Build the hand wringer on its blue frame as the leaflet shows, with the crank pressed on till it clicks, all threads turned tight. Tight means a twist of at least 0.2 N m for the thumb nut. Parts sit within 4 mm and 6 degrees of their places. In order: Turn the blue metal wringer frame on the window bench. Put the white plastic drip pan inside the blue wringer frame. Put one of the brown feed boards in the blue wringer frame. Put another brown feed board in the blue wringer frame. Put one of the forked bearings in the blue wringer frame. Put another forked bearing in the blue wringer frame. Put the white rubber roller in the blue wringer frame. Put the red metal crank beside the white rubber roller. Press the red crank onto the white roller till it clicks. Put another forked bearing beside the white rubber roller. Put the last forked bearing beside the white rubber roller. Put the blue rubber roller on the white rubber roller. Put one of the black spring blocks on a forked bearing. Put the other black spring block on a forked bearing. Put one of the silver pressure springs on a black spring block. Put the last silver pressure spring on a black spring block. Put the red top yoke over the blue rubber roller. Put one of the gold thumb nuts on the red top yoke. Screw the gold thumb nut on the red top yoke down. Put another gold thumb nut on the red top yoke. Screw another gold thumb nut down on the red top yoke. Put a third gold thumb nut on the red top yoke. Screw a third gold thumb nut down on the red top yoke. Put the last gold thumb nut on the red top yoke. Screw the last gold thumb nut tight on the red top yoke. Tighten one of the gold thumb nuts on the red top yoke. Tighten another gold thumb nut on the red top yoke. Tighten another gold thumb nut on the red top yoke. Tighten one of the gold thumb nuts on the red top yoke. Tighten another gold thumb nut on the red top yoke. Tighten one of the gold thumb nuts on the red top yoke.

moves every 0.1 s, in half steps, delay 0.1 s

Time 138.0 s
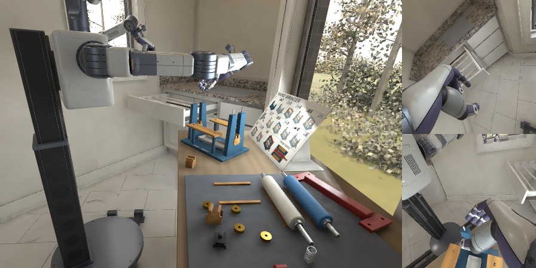C521 R510535506445572457437499578041t515519624i521575625m504575625r488576622l472578609e503508448 L425510606500600500429500429026t515481624i515425625m506457574r490459566l478461560e331493604

B500500460
B500500479
hold
hold
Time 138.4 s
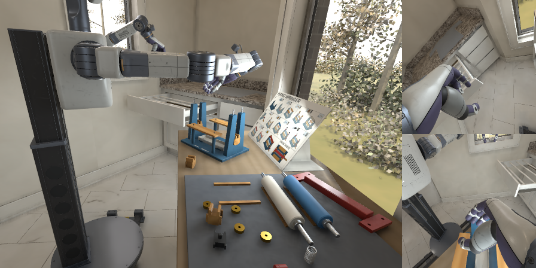C521 R512535495442572461443499582041t515519624i521575625m504575625r488576622l472578609e501508438 L435509601500600500424500435026t515481624i515425625m506457574r490459566l478461560e342493607

hold
hold
hold
hold
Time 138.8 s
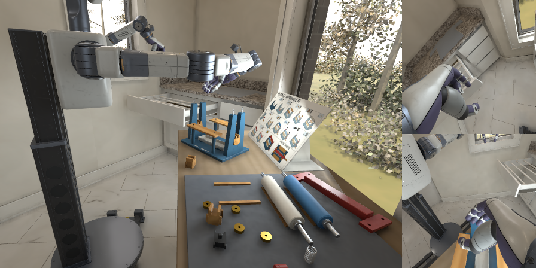C521 R512536496442572461443499582041t515519624i521575625m504575625r488576622l472578609e501508438 L435510601500600500424500435026t515481624i515425625m506457574r490459566l478461560e341493607

hold
hold
Rt500499500i501501500
Rt499494501i501508502m500504501r500496498
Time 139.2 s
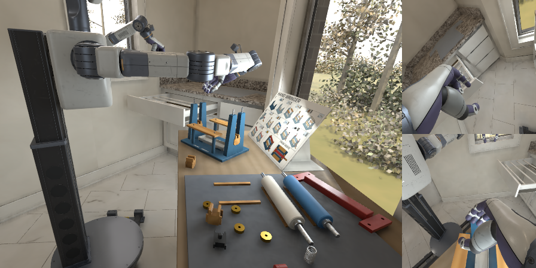C521 R512535496442572461443499582041t515519624i521575625m504575625r488576622l472578609e501508438 L435510601500600500424500435026t515481624i515425625m506457574r490459566l478461560e341493607

Rt499484502i502518502m501513502r501482490l502488498
Rt500475500i502524500m502523501r502468471l506469486
Rt500476497i502522497m502525499r502470454l507462464
Rm501518498r502483460l503476456
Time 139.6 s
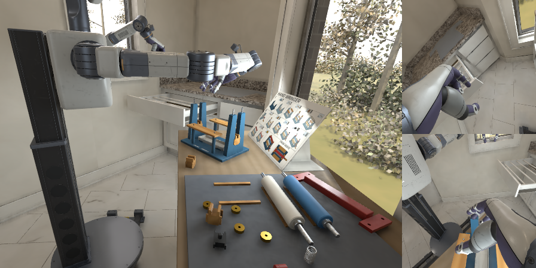C521 R512535496442572461443499582089t515495625i523600626m506597627r489543592l478546593e501508438 L435510601500600500424500435026t515481624i515425625m506457574r490459566l478461560e341493607

Rt500493498r501496478l501493468
Rr500500494l500501486
Rr500501495l501501495
R503500495500504500500t500514501i500491501m500490500
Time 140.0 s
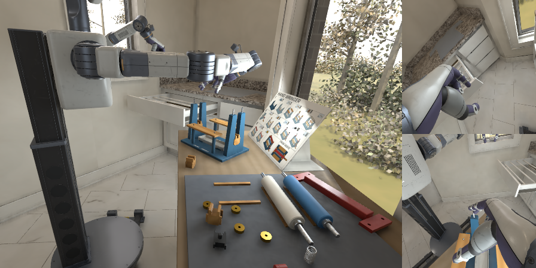C521 R512535496442572461443499582096t515488623i524606624m506606625r490540569l479539561e501508438 L435510601500600500424500435026t515481624i515425625m506457574r490459566l478461560e341493607

R509502480502510496500t500517501i500488501m500488500l500500499
R518504459504520492500i500487500m500488500
R527504439505530491500t500512500i500489500m500488500
R534504428507536489500i500489500m500488500
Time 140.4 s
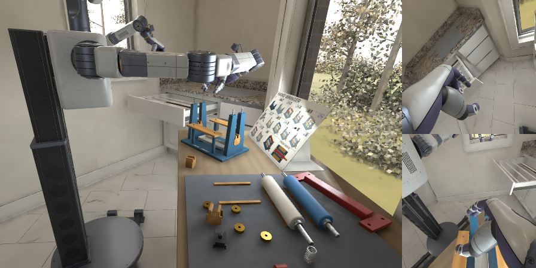C521 R515536490441575468452500588070t515506624i524590625m506591625r490540566l479539559e502509427 L435510602500600500424500435026t515481624i515425625m506457574r490459566l478461560e341493607

R536504424507540486500t501515500i500495501m500495500r500500499e491496378
R535506422507540486500t500502500i500499500m500498500
R533506424507540486500t501511499i500494499m500494499
R535506422507540486500t500495500i500498499m500497500
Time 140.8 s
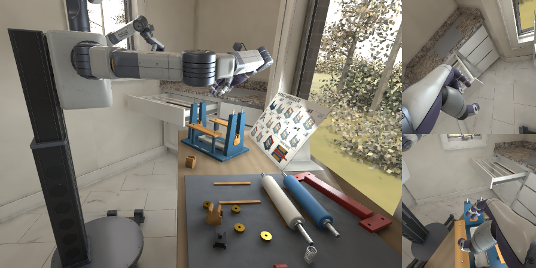C521 R522537476442581487477499597053t515516624i523583626m506584625r490540566l478539559e499509405 L435510601500600500424500435026t515481624i515425625m506457574r490459566l478461560e341493607

R535506422507540486500i500499500
R535506422504540486500
R533506424504540486500r500500501
R533504424503540485500e453496414
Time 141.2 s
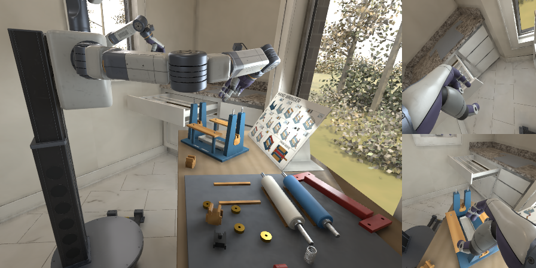C521 R528539463449586505502496600056t515512624i524582625m506582625r490540566l478539559e492510387 L435510601500600500424500435026t515481624i515425625m506457574r490459566l478461560e341493607

R533506424501540486500e454490422
R533506426499538486500
R533506426499538486500
R533508426499540486500
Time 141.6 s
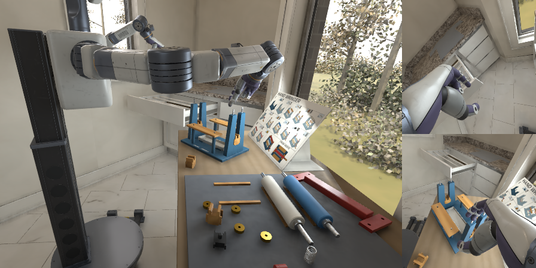C521 R535540449460590516527495596056t515511624i524582626m506582625r490540566l479539560e483508374 L435510601500600500424500435026t515481624i515425625m506457574r490459566l478461560e341493607

R532508425499540486500
R532506425497540484500
R531506428496540485500
R531506428496540485500
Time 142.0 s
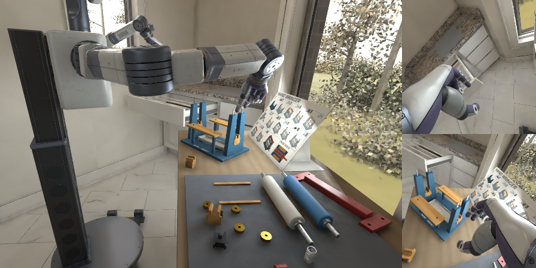C521 R542541435474594524551492586056t515511624i524582626m506582625r490540566l479539560e473508363 L435510601500600500424500435026t515481624i515425625m506457574r490459566l478461560e341493607

R531508428494540487500
R531506428494538487500
R531506428493538488500
R533506429491540486500
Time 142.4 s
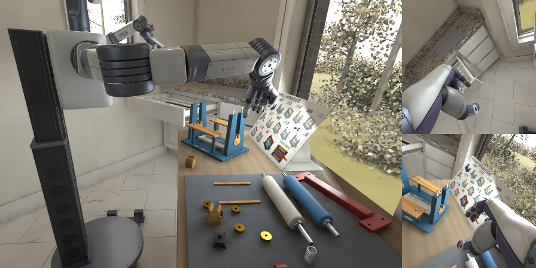C521 R548543421489596525570490570056t515511624i524582626m506582625r490540566l479539560e465508357 L435510601500600500424500435026t515481624i515425625m506457574r490459566l478461560e341493607

R533508429490540488500
R533508429490540488500
R533508429490540490500
R534508431490540490500
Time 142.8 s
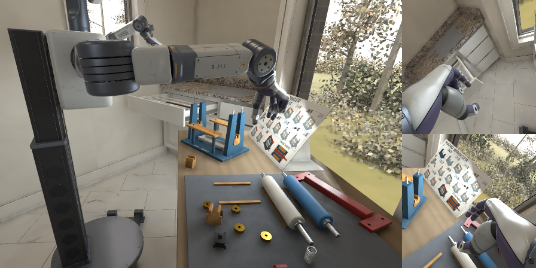C521 R555544408502598520586488550056t515511624i524582626m506582625r490540566l479539560e459507353 L435510601500600500424500435026t515481624i515425625m506457574r490459566l478461560e341493607

R532510432487538490500
R532518432487538490500
R532530432487540490500
R534550434488538492500
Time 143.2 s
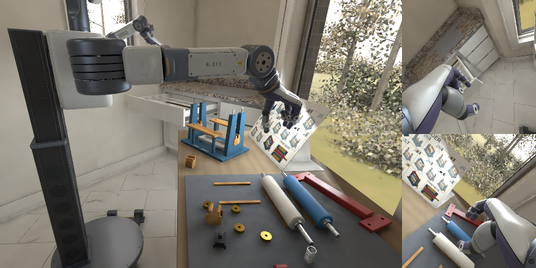C521 R561548394512599510595486528056t515511624i524582626m506582625r490540566l479539560e456507352 L435510601500600500424500435026t515481624i515425625m506457574r490459566l478461560e341493607

R529576440489534493500
R523596455492526494500
R513612471493516495500
R505616488497508497500
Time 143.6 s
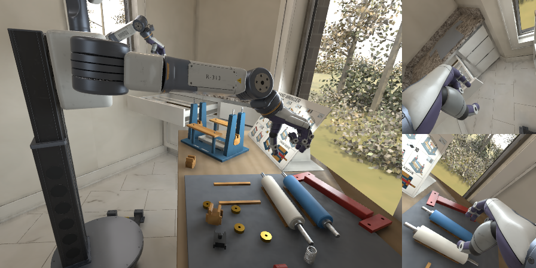C521 R566564385517598502598483511056t515511624i524582626m506582625r490540566l479539560e458507352 L435510601500600500424500435026t515481624i515425625m506457574r490459566l478461560e341493607

R502614496
R500602500
R500578500
R498552501
